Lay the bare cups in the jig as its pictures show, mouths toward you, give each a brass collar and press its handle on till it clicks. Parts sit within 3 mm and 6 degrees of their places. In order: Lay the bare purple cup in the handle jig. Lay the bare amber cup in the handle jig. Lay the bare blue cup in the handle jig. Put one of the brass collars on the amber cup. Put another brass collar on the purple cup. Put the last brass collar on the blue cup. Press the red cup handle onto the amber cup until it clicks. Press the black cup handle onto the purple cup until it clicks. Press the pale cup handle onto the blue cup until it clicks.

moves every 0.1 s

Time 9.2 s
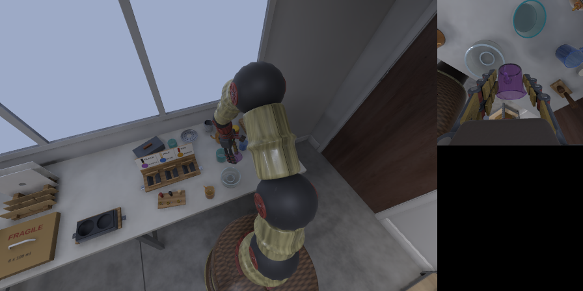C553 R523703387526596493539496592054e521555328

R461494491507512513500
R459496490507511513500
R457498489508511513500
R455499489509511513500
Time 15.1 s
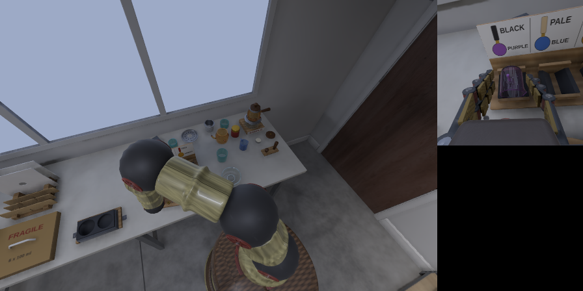C553 R410719361463561571592514536065e466579299

R512472491495498502500
R516476492492497503504
R521483493489496503500
R525487495487496502507
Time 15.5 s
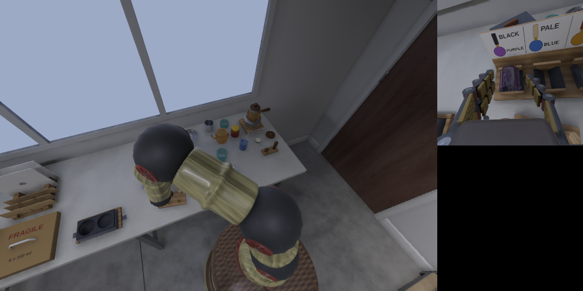C553 R416711359458566562590521538065e478567298

R529492496485496500500
R530494496484496498510
R531495496483496495500
R532496496484496492506
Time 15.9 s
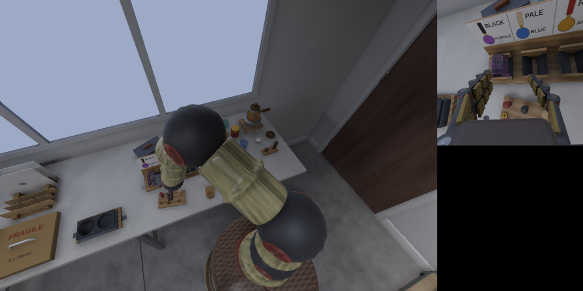C553 R429708356458581540588527538076e492558301

R532497498487496488500
R529498499490496485503
R519497499493497489500
R510499499496498493500
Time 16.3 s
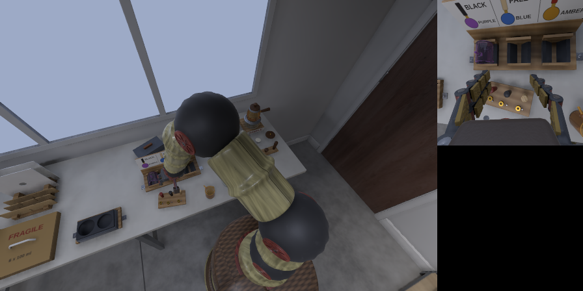C553 R438707356470591527590518540080e497553302

R508498500497499495500
R508498500497500495500
R508499500498500496500
R508500498498499496500
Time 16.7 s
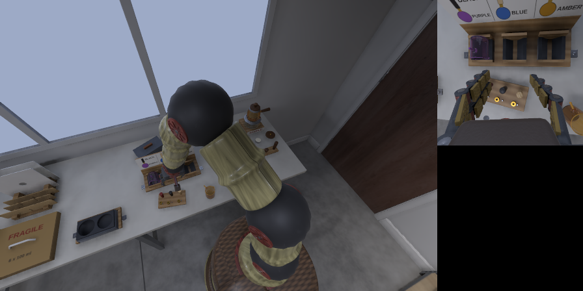C553 R441707356475594523590514540080e495550306

R508499497497499496500
R513498499496499494500
R520499499493497490500
R524499498490496487500
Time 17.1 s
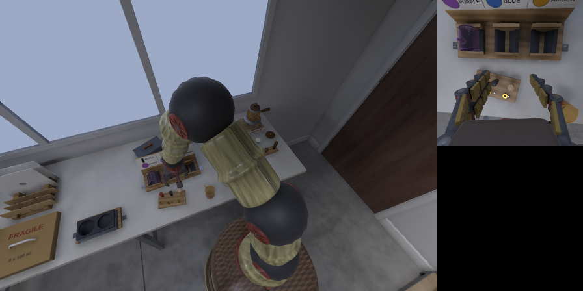C553 R447708355486598514590507543080e495550308

R526499498488496486500
R526498498487496487500
R526499496486496487500
R525499497486496487500
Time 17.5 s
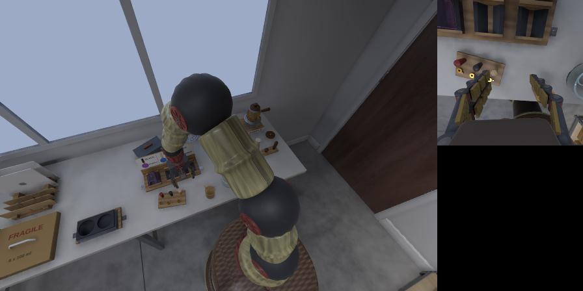C553 R458708353505600494588499548080e495551313

R526500497486496487500
R526501497486496488500
R526502496485496488500
R525503496485497489500
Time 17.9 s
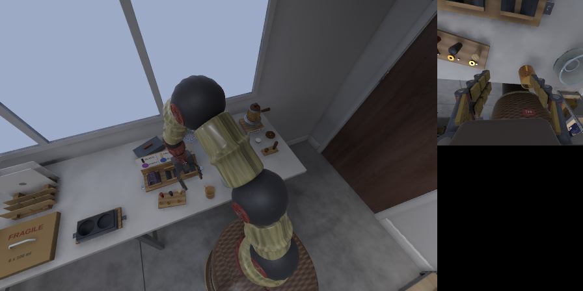C553 R468709352523594474584494554080e492558321

R525504497485497490500
R525505497484497490500
R525505497484497490500
R524504497484498491500
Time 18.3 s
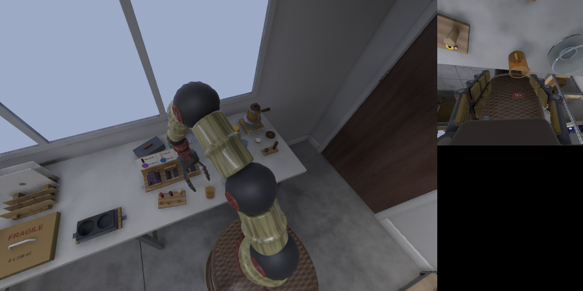C553 R478711351537581455581496559080e489568332

R524504497484498492500
R521503497486499493500
R516502497490499495500
R509501497494499497500
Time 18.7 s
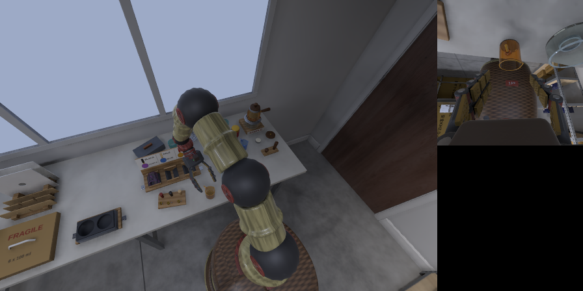C553 R486713350544568441580500560080e488578340

R505500498
hold
hold
hold
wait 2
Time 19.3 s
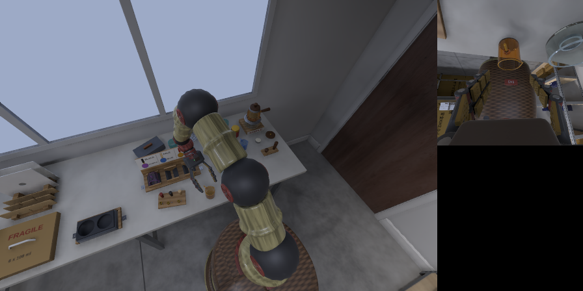C553 R486713350545567441580500561080e488580342

hold
R502499500
hold
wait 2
R502506498
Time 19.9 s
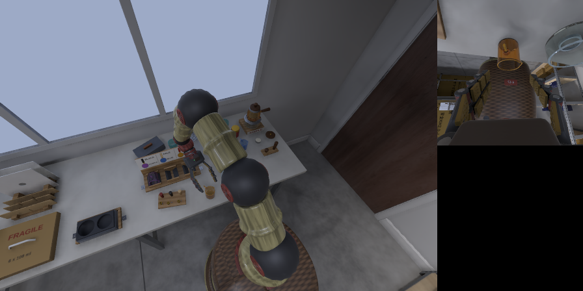C553 R487713350545567441580500561080e488580342

R502514496500500500494
R503523496
R502528497500500500489
R502528498
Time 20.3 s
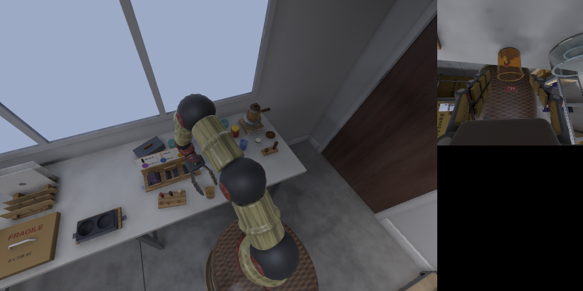C553 R487723349545566440580500560080e486587345

R502524498
R502517499
R502509499
R501502499
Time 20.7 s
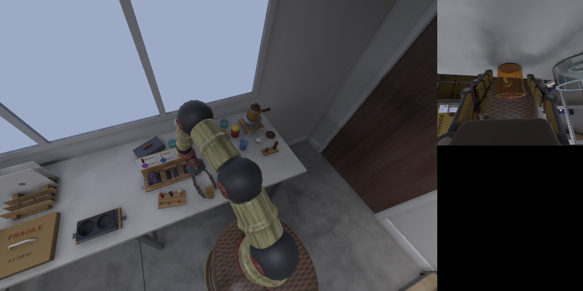C553 R487731348545566440580500560069e484593347

hold
hold
R501499500501500500479
hold
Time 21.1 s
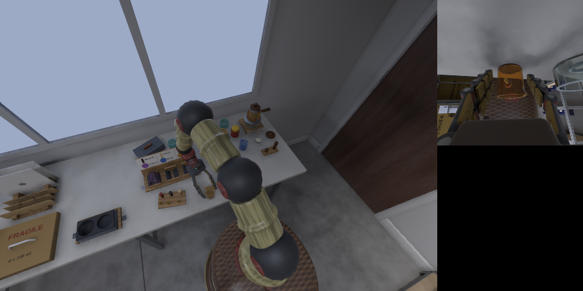C553 R487731348545567441580500560069e484593347

hold
hold
hold
hold
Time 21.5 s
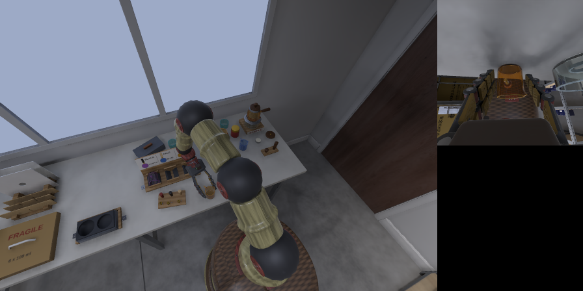C553 R487731348545567441580499560059e484593347

hold
hold
hold
hold
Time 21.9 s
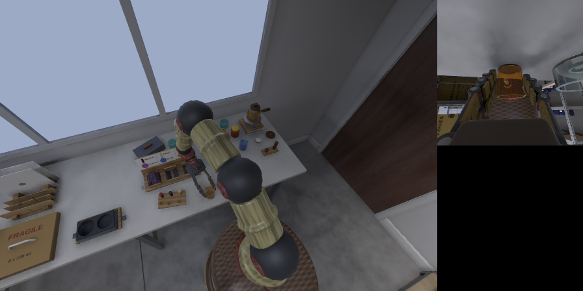C553 R487731348545567441580499560054e484593347

R501492499
R501485500500500501500
R500479502502501502500
R498476503505502503500
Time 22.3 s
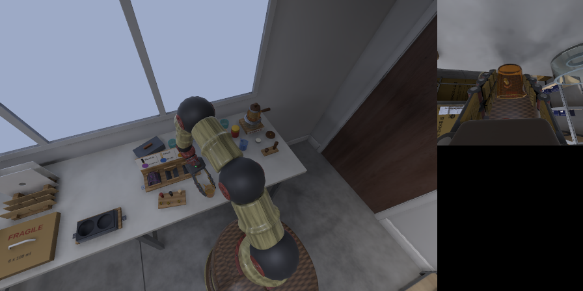C553 R487725349543569442580500560054e486588345

R496476505509502505500
R494479507511502506500
R493483509513503507500
R491486510514504509500
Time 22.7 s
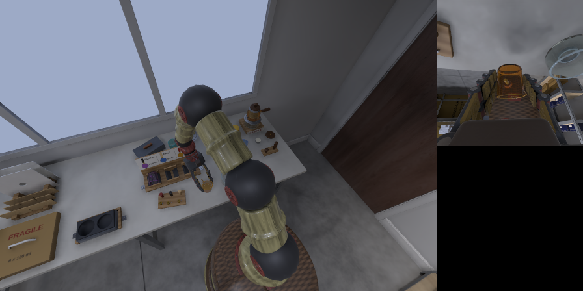C553 R483718353534582454583497556054e491574338

R491488511515504510500
R491489511516504510500
R491490511516504510500
R490491511516505510500
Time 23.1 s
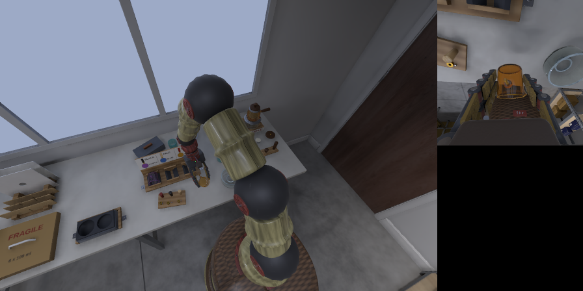C553 R479714358519595473586497550054e497562329

R489493513515505510500
R489495513515504510500
R489496513516504510500
R489497513516504510500
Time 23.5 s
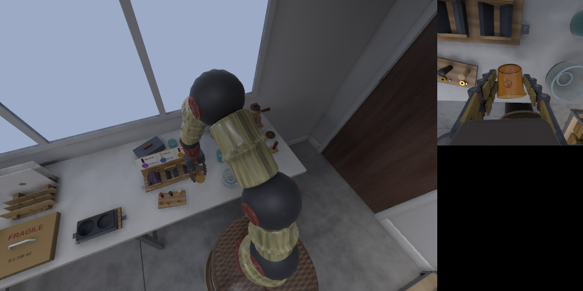C553 R474713363504600495590499544054e501555322

R489498513515504511500
R489498513515504511500
R489498514515504511500
R488499513515504511500
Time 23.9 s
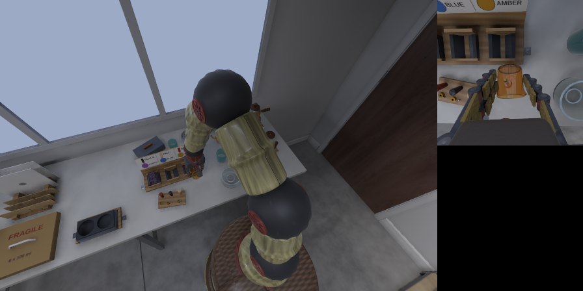C553 R469712369490598515592503539054e504552317

R488500513515504512500
R488501513515504512500
R488501513515504512500
R489502513516503511500
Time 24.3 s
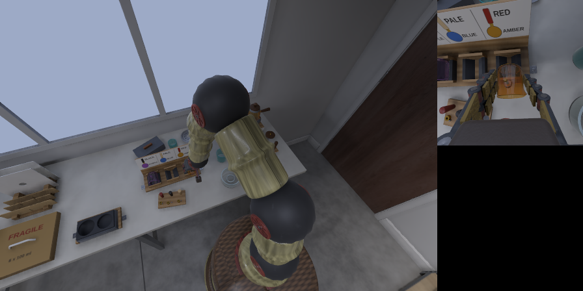C553 R462713376474588540593512534054e503555317

R489502513517502509500
R490502512516502507500
R492501509513502505500
R495500506509501503500
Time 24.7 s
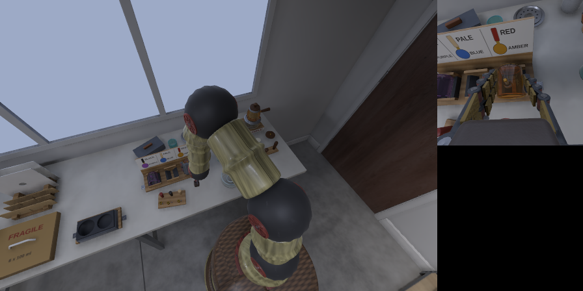C553 R458715381468575558593514534054e498561318

hold
R501499500
hold
R501499499500500501500
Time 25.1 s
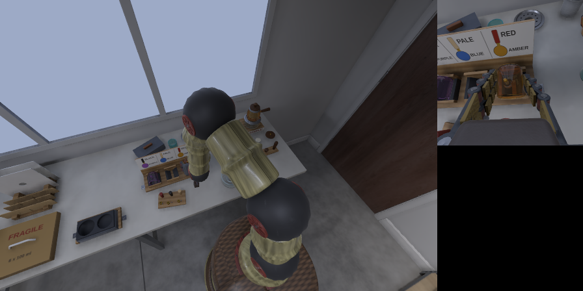C553 R458715381467574559593513535054e497563319

hold
hold
R501500502
R500502504501500500500
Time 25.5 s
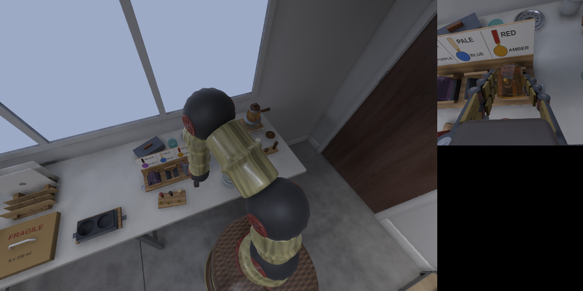C553 R458715382467573559593514535054e497563320

R500506505
R500509504
R500511503
R501511502
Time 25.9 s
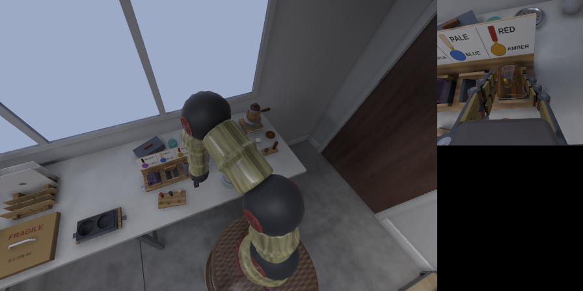C553 R457720384467573560593514535054e495567322

R501510500500500499500
R501509499
R501507499
R502506499
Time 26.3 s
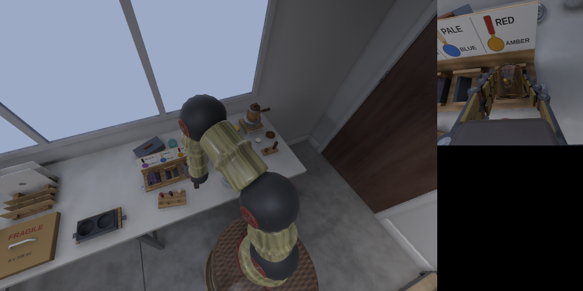C553 R457724384468573560593513535054e493571325

R502503500
hold
R501499499
R501499499
hold
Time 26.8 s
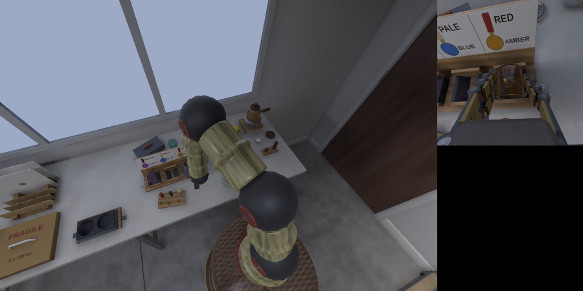C553 R457725384468573560593513535054e493572325

Re492501513
Re492501513
hold
hold
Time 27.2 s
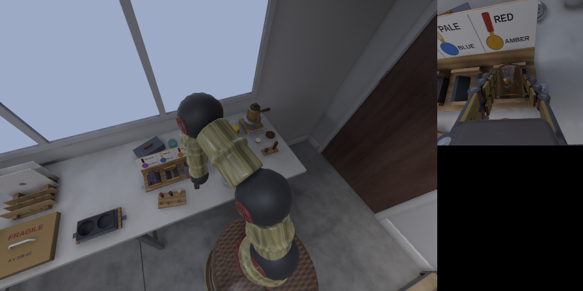C553 R457726384468573560593513535054e491572327

R501498499
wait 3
R501498500500500500511
hold
hold
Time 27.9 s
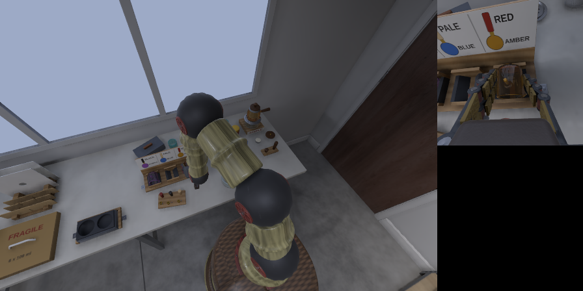C553 R457725384468574560593512535054e491572327

hold
hold
hold
R502498499
R502494498
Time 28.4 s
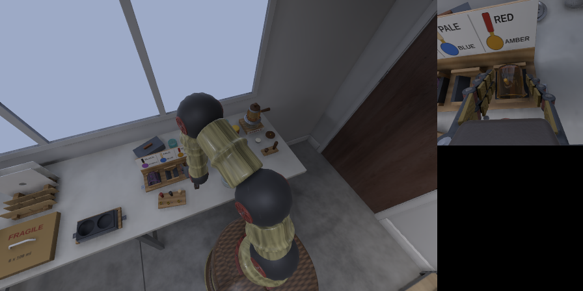C553 R457725384468574560593512535065e491572327

R502488496
R504478493500500501500
R506469491499500501503
R510463494496500500500
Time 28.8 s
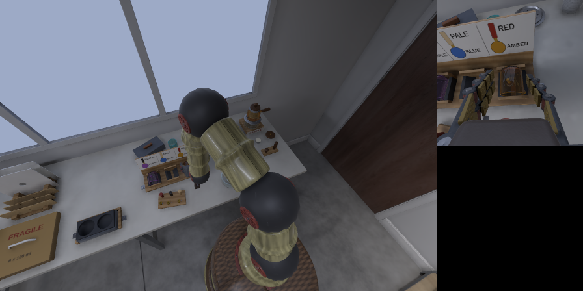C553 R459717381467574559593513535065e495564322

R515463499493500498506
R521467507490501497500
R526473514488502496509
R533481521487503493500
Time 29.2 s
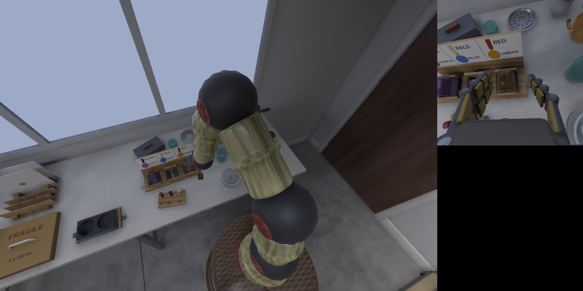C553 R466704384471582550594514532074e508551316

R540487525486504489504
R542493528485504489500
R544497529485504490504
R549499530485504491500
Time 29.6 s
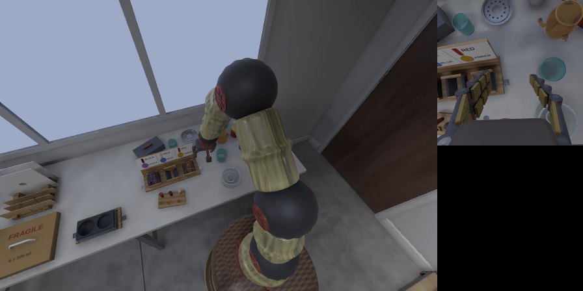C553 R482701395485594532597506525081e515548320

R551499532484504491500
R550499532483504492500
R549499532482504492500
R549499531482503493500
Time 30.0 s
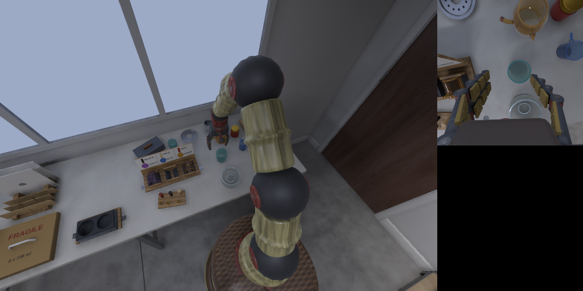C553 R502701408497600508598501519082e522554333

R549500531483503493500
R549500531483502494500
R548500531482502495500
R545503529482502496500
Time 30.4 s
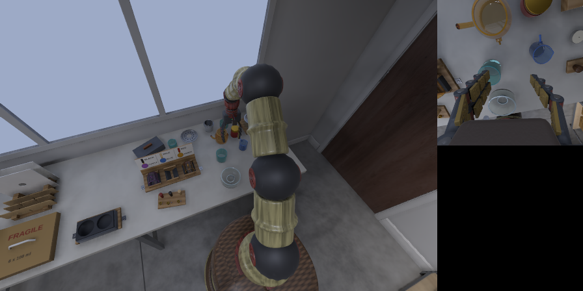C553 R522701421504598481599499517082e529569350

R542509526482502496500
R536515522482501496500
R530520519483500497500
R522522512486499498500
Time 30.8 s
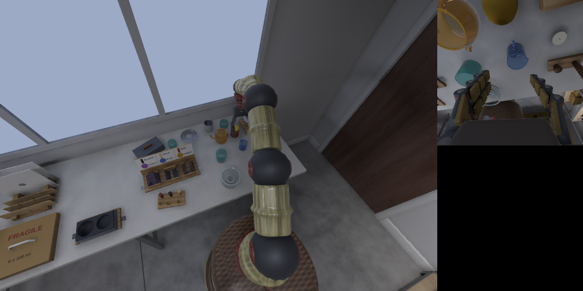C553 R538706431507589455599500516082e535596367

R513521505490499498500
R505514500494499499500
R501506497
hold
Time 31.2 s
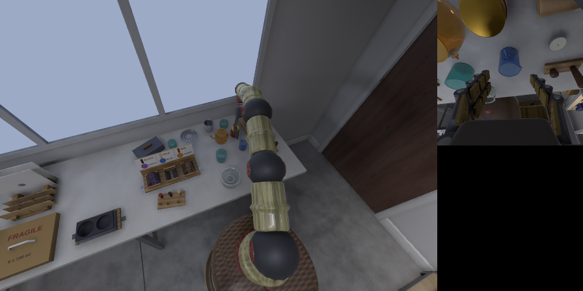C553 R541713432508584446599501517082e537612372

hold
R500499499
R500503499500500499500
R500510496
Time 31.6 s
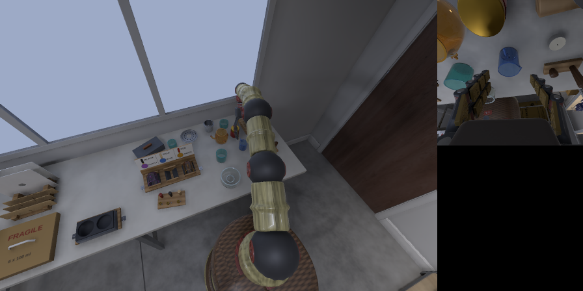C553 R541714433509584446599500517082e537613373

R499518494500500500493
R499525494
R500528494500500500487
R500527496
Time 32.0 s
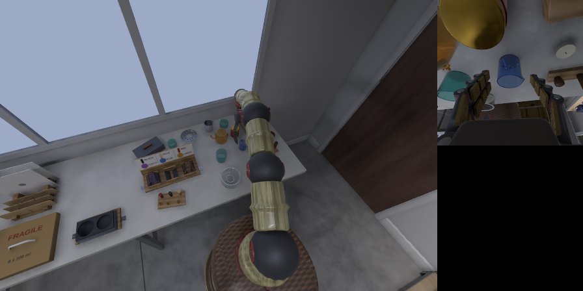C553 R541722431509584446599500517082e537619374

R500520498
R500511498
R499503498
hold
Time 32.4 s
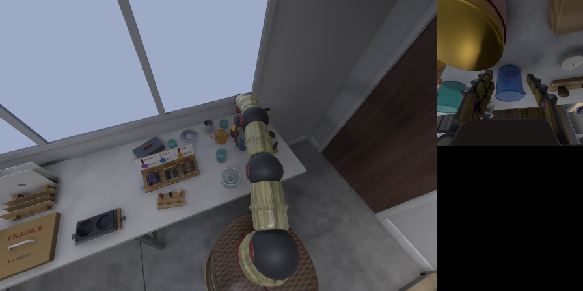C553 R541731431509584446599500517069e537624374

R499499497
R500498498
R500498498501500500479
hold
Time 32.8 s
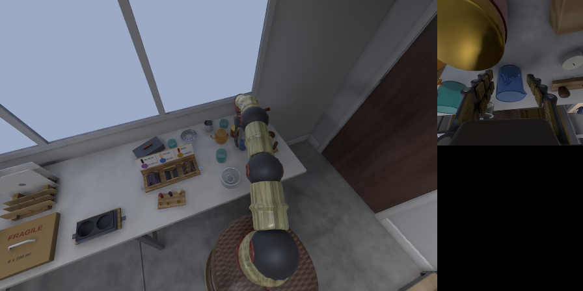C553 R541731431509584446599500517069e537623374

hold
hold
hold
hold
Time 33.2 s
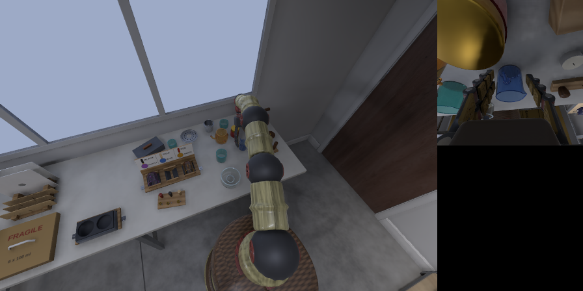C553 R541731431509584447599500517064e537623374

hold
hold
hold
hold
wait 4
